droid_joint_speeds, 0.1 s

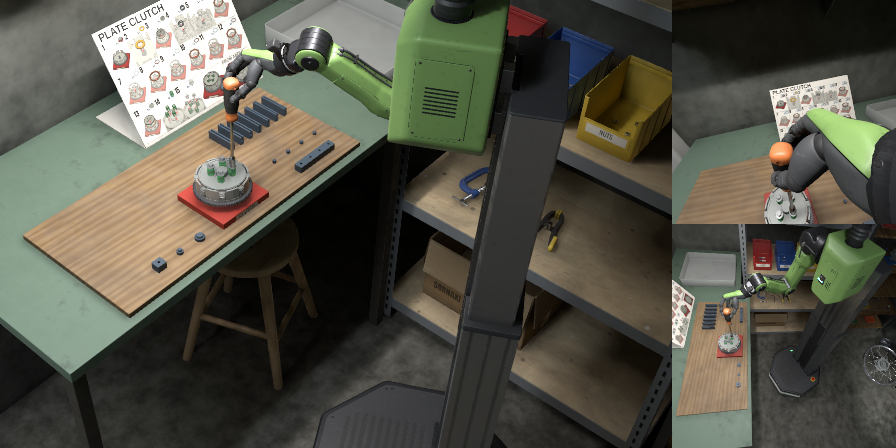R joints -2 17 133 -78 77, 497 -218 1164, 54 40 -74, 60 -80 1, 27, tips 15 24 124, 21 65 125, 6 67 124, -10 43 55. Torso joints 928. Base. Camera -7 1325 2317, 12 -72 -69, -98 -20 4

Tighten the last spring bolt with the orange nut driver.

[0.00, 0.00, 0.00, 0.00, 0.00, 0.56, 0.000, -0.060, -0.006, 0.007, 0.061, -0.001, 0.000, 0.064, 0.000, 0.000, -0.005, 0.025, 0.000, 0.000, 0.000, 0.00]
